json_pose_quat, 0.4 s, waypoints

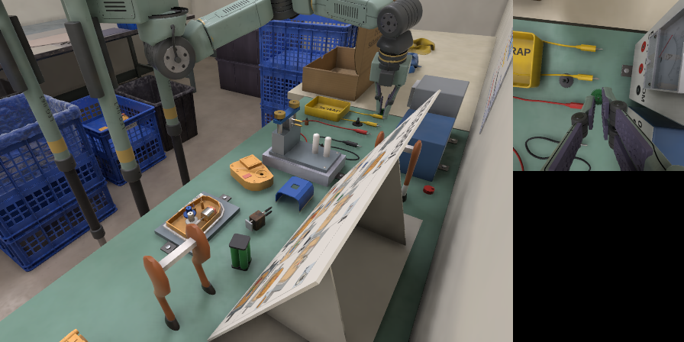R 802 78 83, 7 25 -97, 97 -25 0, 9. Base. Camera 675 -786 461, -22 78 -58, 97 25 -3
{"arm": {"position": [0.802, 0.078, 0.083], "rotation": [0.078, -0.783, -0.609, -0.102], "gripper": 0.009}, "base": [0.000, 0.000, 0.000]}

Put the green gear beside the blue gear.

{"arm": {"position": [0.764, 0.012, 0.137], "rotation": [0.058, -0.893, -0.431, -0.116], "gripper": 0.007}}
